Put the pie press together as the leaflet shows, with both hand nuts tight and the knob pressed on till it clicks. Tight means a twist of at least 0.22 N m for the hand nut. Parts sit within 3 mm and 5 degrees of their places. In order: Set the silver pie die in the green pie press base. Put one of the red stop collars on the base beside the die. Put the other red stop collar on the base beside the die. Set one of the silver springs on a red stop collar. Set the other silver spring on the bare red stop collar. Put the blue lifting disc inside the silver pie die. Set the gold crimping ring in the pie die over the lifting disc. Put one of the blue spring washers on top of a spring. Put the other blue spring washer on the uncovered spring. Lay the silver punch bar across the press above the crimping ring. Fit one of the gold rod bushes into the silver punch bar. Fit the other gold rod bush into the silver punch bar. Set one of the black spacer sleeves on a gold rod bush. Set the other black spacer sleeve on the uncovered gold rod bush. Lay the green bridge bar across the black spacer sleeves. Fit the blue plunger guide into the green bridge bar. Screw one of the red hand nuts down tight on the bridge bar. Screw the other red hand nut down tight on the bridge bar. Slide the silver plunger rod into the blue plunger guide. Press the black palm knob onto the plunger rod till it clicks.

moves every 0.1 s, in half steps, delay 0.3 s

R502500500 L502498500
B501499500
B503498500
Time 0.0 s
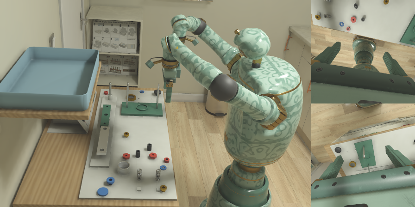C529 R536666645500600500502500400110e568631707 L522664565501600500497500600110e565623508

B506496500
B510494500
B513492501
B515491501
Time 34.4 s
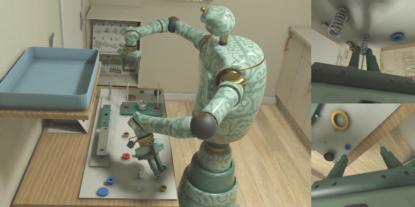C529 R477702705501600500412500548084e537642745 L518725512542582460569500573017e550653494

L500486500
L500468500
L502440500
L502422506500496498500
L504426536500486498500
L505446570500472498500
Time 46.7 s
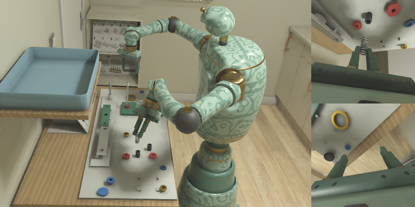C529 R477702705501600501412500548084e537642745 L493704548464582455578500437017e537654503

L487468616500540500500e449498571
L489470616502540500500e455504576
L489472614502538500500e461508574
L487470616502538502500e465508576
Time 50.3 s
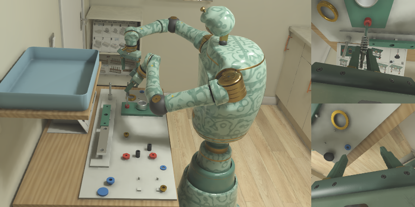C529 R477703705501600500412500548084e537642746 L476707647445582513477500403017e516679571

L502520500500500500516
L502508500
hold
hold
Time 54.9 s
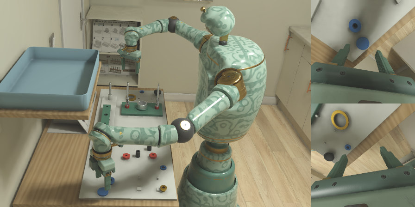C529 R477703705501600500412500548084e537642745 L464722492501600500554500416065e534669509

L500542502500502500500
L500550502
L502544502
L502526500
L502512500
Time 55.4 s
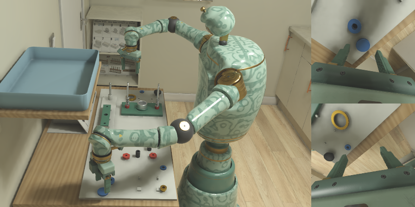C529 R477703705501600500412500548084e537642745 L464726492501600500553500415065e533671510

hold
hold
L500498500500500500466
hold
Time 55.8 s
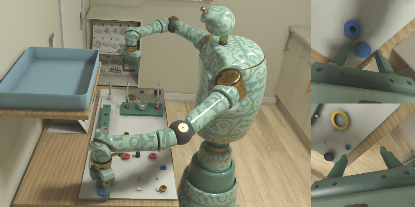C529 R477703705501600500412500548084e537642745 L464733492501600500553499415065e533673511

L500498500
hold
hold
hold
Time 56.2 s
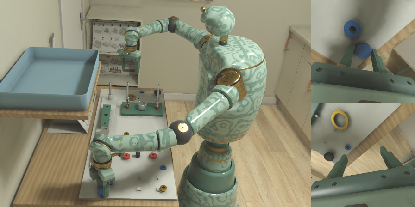C529 R477703705501600500412500548084e537642745 L464733492501600500553499415040e533673512

L502486500
L502472502
L506458516
L510450538
L515452566500500500500
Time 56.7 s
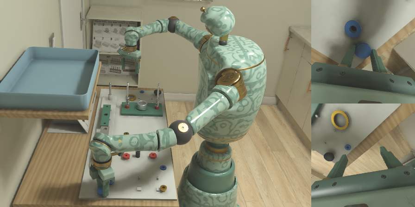C529 R477703705501600500412500548084e537642745 L464731492501600500553499415040e533673511

L521458590
L525464602
L525464604
L523464604
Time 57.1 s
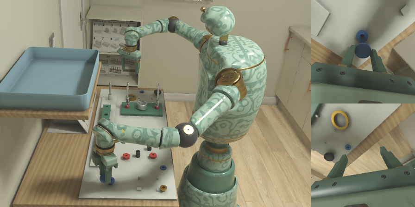C529 R477703705501600500412500548084e537642745 L466722502500600499553499415040e537673507

L523464604
L523464604
L525464606
L525464608
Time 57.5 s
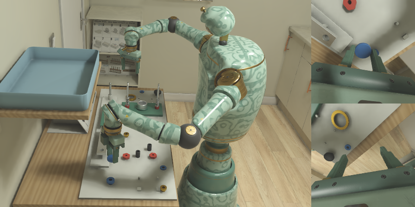C529 R477703705501600500412501548084e537642745 L471715523500600499553499415040e540672505

L523464604
L523464604
L523462606
L523464604502498498500
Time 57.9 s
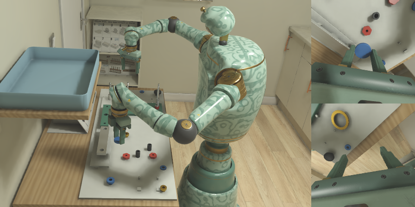C529 R477703705501600501412500548084e537642745 L476708545501600500553499415040e536668507

L523464604
L523464606
L525466606
L525476604e459480564
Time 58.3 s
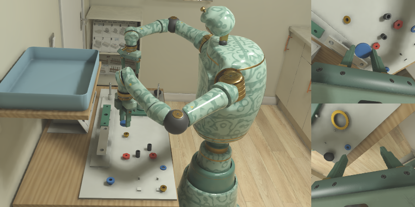C529 R477703705501600501412500548084e537642745 L480700566501600500554499416040e528663513

L525486606
L523502606
L523514606
L523526606
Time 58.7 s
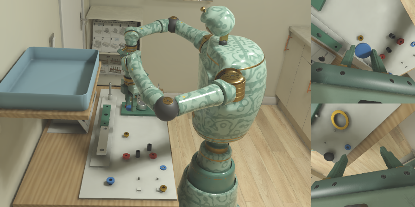C529 R477703705501600501412500548084e537642745 L485694588502600500554499416040e519656524

L523534602e479526584
L523540600e485534586
L521540600
L523540602502502502500
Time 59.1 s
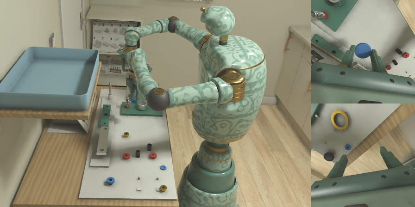C529 R477703705501600501412500548084e537642745 L490698610502600500554499416040e513656541

L523540598
L521538592
L517534580
L511524558
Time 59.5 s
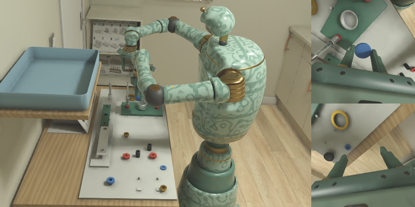C529 R477703705501600501412500548084e537642746 L494707631502600500553499415040e511662559

L508514536
L504506516
L502502504
hold
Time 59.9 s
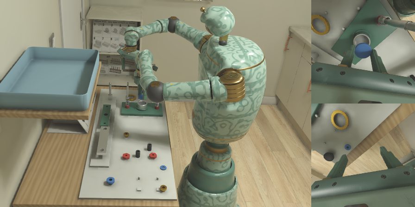C529 R477703706501600500412500548084e537642746 L498713646501600500553499415040e512666575

hold
L500508500e504514502
L502520500
L504530500
L502534500
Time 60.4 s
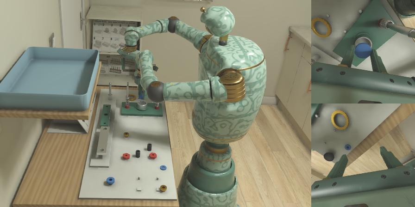C529 R477703705501600500412500548084e537642746 L498714647501600500553500415040e513666577

L502530500
L500520500500500500518
hold
hold
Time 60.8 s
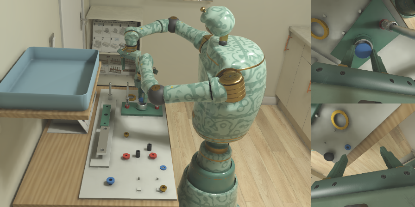C529 R477703705501600500412500548084e537642746 L498719647501600500553499415040e514671577

hold
hold
hold
R502504490 L502488498
